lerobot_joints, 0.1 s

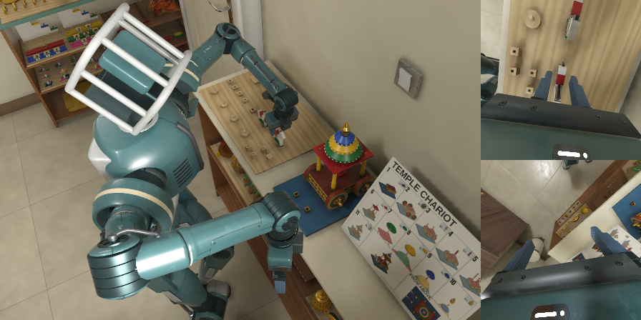R joints -22 135 28 113 -52 74 -143, 392 -277 345, 0 0 -100, 0 100 0, 110. L joints 77 72 -101 114 72 -88 -11, 337 387 86, -18 26 -95, 84 55 -1, 34. Torso joints 445. Base. Camera 432 -731 1238, -14 64 -76, 99 11 -9
{"right_j1.pos": -21.9, "right_j2.pos": 135.0, "right_j3.pos": 28.2, "right_j4.pos": 113.0, "right_j5.pos": -51.6, "right_j6.pos": 74.1, "right_j7.pos": -142.7, "right_grip.pos": 100, "left_j1.pos": 76.6, "left_j2.pos": 71.7, "left_j3.pos": -101.2, "left_j4.pos": 113.9, "left_j5.pos": 72.4, "left_j6.pos": -88.4, "left_j7.pos": -11.2, "left_grip.pos": 31, "t1.pos": 445.3, "forward.pos": 0.0, "left.pos": 0.0, "turn_left.pos": 0.0}

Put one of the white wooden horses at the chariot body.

{"right_j1.pos": -21.9, "right_j2.pos": 135.0, "right_j3.pos": 28.2, "right_j4.pos": 113.0, "right_j5.pos": -51.6, "right_j6.pos": 74.1, "right_j7.pos": -142.6, "right_grip.pos": 100, "left_j1.pos": 75.2, "left_j2.pos": 71.0, "left_j3.pos": -101.7, "left_j4.pos": 112.9, "left_j5.pos": 71.3, "left_j6.pos": -86.7, "left_j7.pos": -10.9, "left_grip.pos": 31, "t1.pos": 445.3, "forward.pos": 0.1, "left.pos": 0.0, "turn_left.pos": 0.0}
